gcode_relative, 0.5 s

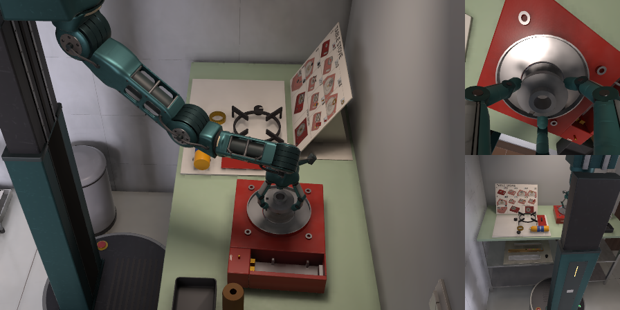R 585 -134 128, 0 0 -100, -4 -100 0, 73, tips 0 -45 152, 39 23 152, -39 22 152. Base. Camera 474 -1227 1370, -2 71 -70, 100 3 1

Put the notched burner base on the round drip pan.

G91 G1 X0.4 Y-0.3 Z-12.1 A0.2 B0.1 C0.0 S58.6
M100 (index) -1.0 0.0 -0.8
M100 (middle) 0.0 1.0 0.0
